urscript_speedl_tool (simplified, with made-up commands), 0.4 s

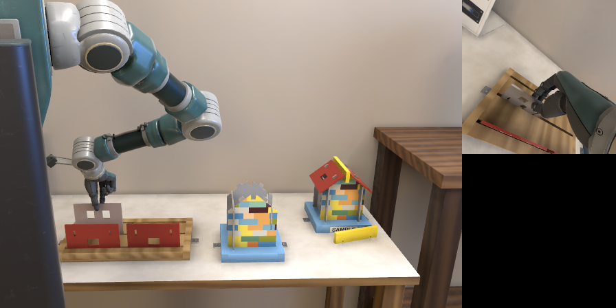R -391 543 1129, 0 100 0, -5 0 100, 5, tips 15 36 125, 24 55 126, 6 57 126, -9 40 66, -21 39 59. Base. Camera 673, 0 32 95, 100 -1 0

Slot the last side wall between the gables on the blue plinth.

speedl(in_tool([0.001, -0.001, 0.009, 0.00, 0.00, 0.00]), a=5)
rq_move(255)
set_thumb([0.004, 0.039, -0.016])
set_index([-0.007, -0.023, -0.009])
set_middle([-0.001, -0.017, -0.009])
set_ring([0.000, 0.000, -0.005])
set_little([0.001, 0.000, -0.004])
set_base([0.000, 0.000, 0.000])
